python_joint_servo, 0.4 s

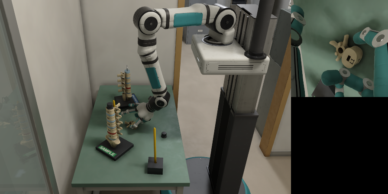R joints -19 80 117 37 -55 -129, 469 12 793, 59 -31 -74, -26 80 -54, 89, tips 0 -93 146, 47 -15 146, -9 -12 102, -29 40 147, -86 -28 146. Torso joints 888. Base. Camera 396 1250 1679, 1 -86 -51, -100 -1 0
arm.servo_j([-0.333, 1.396, 2.043, 0.640, -0.960, -2.248])
arm.gripper.move(0.089)
arm.move_thumb(0.000, -0.093, 0.146)
arm.move_index(0.047, -0.015, 0.146)
arm.move_middle(-0.009, -0.012, 0.102)
arm.move_ring(-0.029, 0.040, 0.147)
arm.move_little(-0.086, -0.028, 0.146)
torso.move(0.888)
base.move(0.000, 0.000, 0.000)

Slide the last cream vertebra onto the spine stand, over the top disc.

arm.servo_j([-0.328, 1.465, 1.973, 0.634, -0.962, -2.248])
arm.gripper.move(0.093)
arm.move_index(0.046, -0.015, 0.146)
arm.move_middle(-0.013, -0.017, 0.093)
